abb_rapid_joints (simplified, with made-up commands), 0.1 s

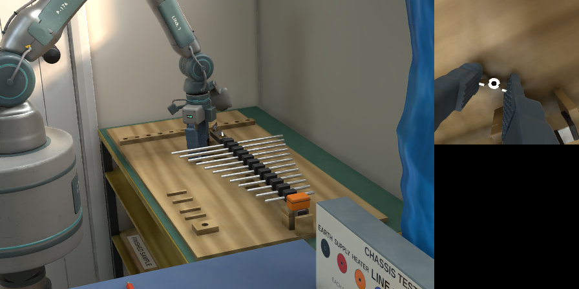R joints -11 41 114 -1 25 47, 512 97 24, 0 0 -100, 58 82 0, 30. Torso joints 147. Base. Camera 177 -1748 707, 19 92 -33, 97 -22 -5
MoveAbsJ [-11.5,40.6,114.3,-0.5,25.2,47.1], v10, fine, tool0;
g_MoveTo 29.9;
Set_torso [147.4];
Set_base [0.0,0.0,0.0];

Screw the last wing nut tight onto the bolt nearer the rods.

MoveAbsJ [-11.5,39.2,114.4,-0.5,26.3,47.1], v60, fine, tool0;
g_MoveTo 22.1;
Set_base [0.1,0.1,0.0];
